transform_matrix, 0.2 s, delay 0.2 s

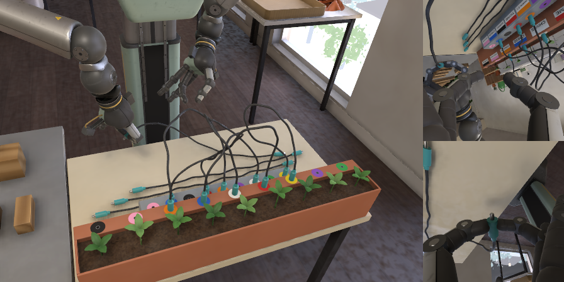R 419 -193 105, -20 23 -95, -87 -49 7, 6, tips 0 -14 128, 23 88 141, 0 10 130, -23 78 145. L 424 -10 205, 69 -47 -55, 71 58 40, 27, tips 0 23 145, 23 -103 129, 0 -21 147, -23 -102 130. Base. Camera 1162 -278 711, -70 32 -64, 36 93 7
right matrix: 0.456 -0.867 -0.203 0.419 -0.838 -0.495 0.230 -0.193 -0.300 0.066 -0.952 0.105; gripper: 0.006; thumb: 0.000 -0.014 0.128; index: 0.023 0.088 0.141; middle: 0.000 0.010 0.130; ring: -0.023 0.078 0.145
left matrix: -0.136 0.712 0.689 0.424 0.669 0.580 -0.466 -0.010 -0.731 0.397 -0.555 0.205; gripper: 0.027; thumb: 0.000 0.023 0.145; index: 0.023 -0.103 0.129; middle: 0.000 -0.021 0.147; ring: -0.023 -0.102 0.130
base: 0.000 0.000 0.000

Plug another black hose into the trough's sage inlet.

right matrix: 0.528 -0.809 -0.257 0.419 -0.768 -0.584 0.262 -0.176 -0.362 0.058 -0.930 0.122; gripper: 0.000; thumb: 0.000 0.003 0.117; index: 0.023 0.089 0.140; middle: 0.000 -0.016 0.111; ring: -0.023 0.079 0.145
left matrix: -0.137 0.712 0.689 0.424 0.668 0.580 -0.467 -0.010 -0.732 0.396 -0.554 0.205; ring: -0.023 -0.104 0.128
